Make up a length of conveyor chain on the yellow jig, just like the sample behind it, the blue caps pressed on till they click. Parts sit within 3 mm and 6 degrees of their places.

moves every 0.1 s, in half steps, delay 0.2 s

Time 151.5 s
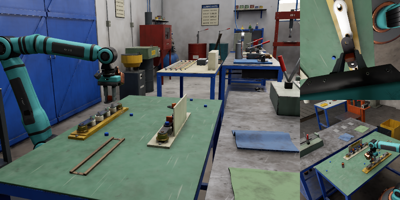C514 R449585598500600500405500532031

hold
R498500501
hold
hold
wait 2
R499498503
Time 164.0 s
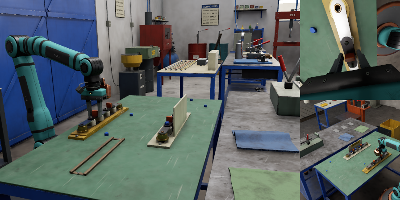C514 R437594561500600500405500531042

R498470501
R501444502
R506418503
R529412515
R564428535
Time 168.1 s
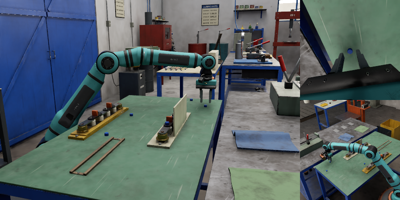C514 R582600640500600500405500531038

R498528501
R497520499
R497512499
hold
hold
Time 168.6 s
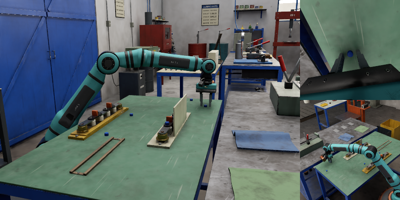C514 R582605640500600500405500531038

hold
R497496499502500499471
hold
hold
hold
hold
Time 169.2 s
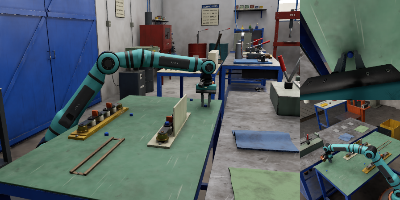C514 R582606640500600500405500531017

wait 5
R499496498
hold
hold
R486484496
R471470493
R443458484
R416456479
R392458472
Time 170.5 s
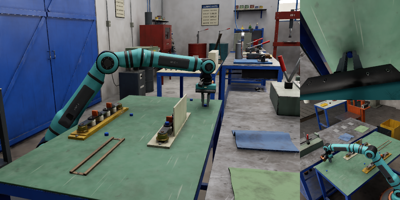C514 R581605640500600500405500531017

R377460469
R368464467
R366466466
R366468466
R366470466
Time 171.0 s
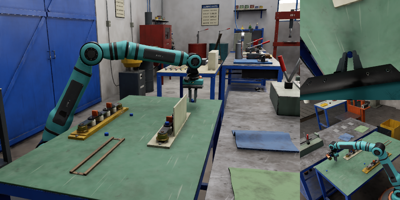C514 R560597634501600500405501531017

R364472467
R363472465
R363472465
R365474464
R365476464
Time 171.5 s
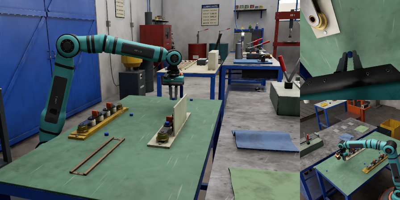C514 R532591627501600500405501530017

R363478465
R363478465
R363480465
R364480467
R363482465
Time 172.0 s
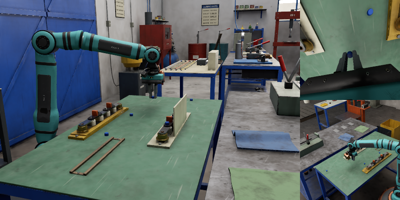C514 R503586619501600500405501531017

R363484465
R363488465
R364490467
R367494468
R385502471
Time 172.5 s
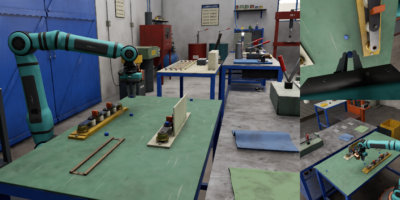C514 R474583612501600501405501530017

R409510478
R446516487
R474516494
R492510498
R497504499
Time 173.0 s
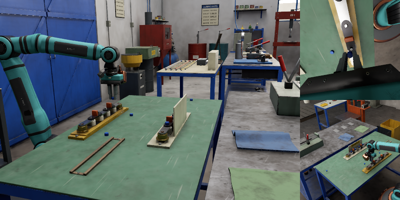C514 R452584606501600501405501531017

hold
R498498501
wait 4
R499500503
hold
hold
hold
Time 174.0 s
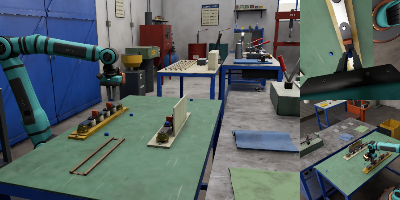C514 R451586605500600500405500531017

R498508501
R497520502
R497528502
R497526502
R498522501
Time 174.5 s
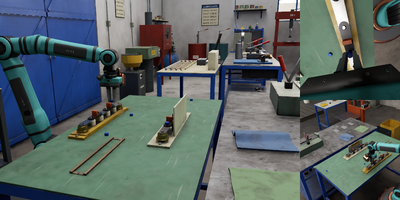C514 R451588606500600500405500531017

R500516500
R498514501
R498510501
R498510501
hold
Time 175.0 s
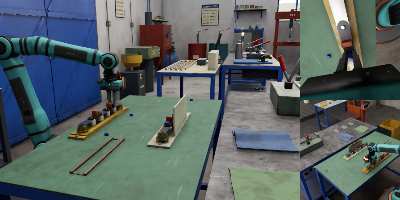C514 R451592606500600500405500531017

hold
R497502499
R497498499500500500511
hold
R498496501
hold
R498494501
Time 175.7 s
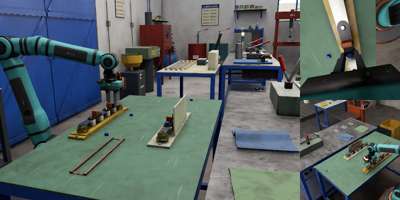C514 R451592606500600500405500531028

R502480503
R509466508500500500510
R534456524
R563460538
R592470556
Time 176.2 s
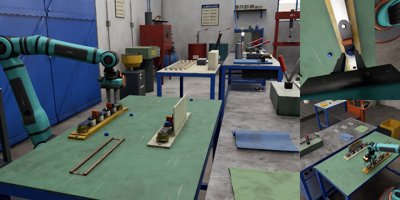C514 R452589607500600500405500530028

R607478566
R613486574500500500500
R614490575
R616496574
R615500573
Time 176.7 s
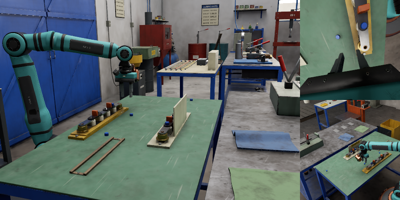C514 R472584619500600500405500531038

R617502572
R615504573
R616506574
R615508573
R617510572
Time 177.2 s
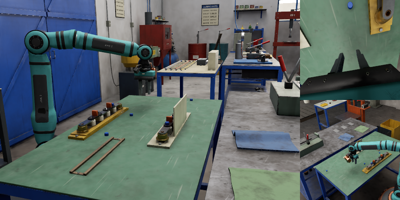C514 R497584635500600500405500531038

R616512570
R617514572
R614516571
R614516571
R614518571
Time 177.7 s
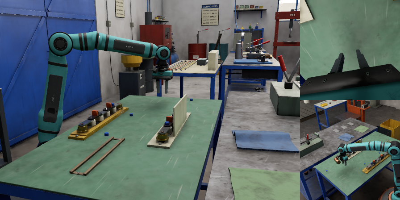C514 R522587650500600500405500531038

R614520571
R614524571
R611528570
R610530568
R599532561
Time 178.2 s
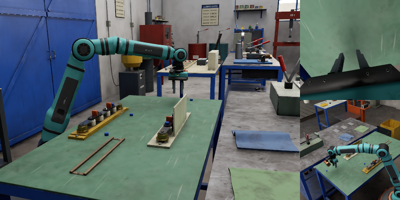C514 R547592666500600500405500531038

R584530554
R557524536
R536518523
R517508509
R506504503
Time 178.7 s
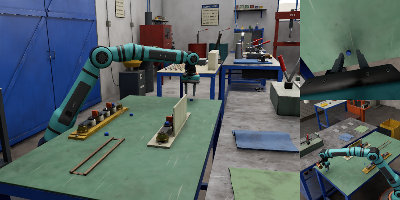C514 R566598678500600500405500531038

hold
hold
R497496499
hold
hold
hold
R496494498
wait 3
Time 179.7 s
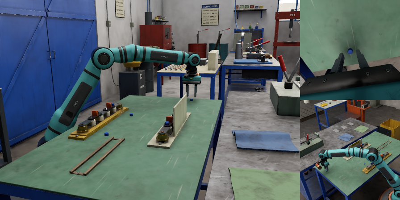C514 R567600679500600500405500531038

hold
R498510501
R499524503
R499532503
R498530501
R497520499
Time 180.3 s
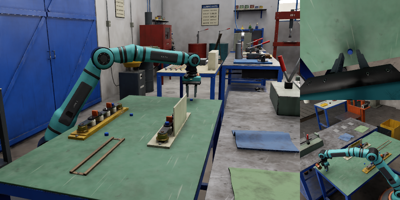C514 R567601679500600500405500531038

R497512499
hold
hold
hold
R497496499500500500471
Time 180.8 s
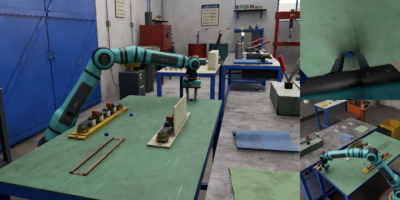C514 R567606679500600500405500531038

hold
hold
hold
hold
hold
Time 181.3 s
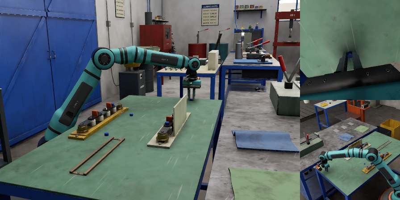C514 R567606679500600500405500531017

R488484491
R473472481
R449460462
R426458448
R409458432
R395458424
R387460419
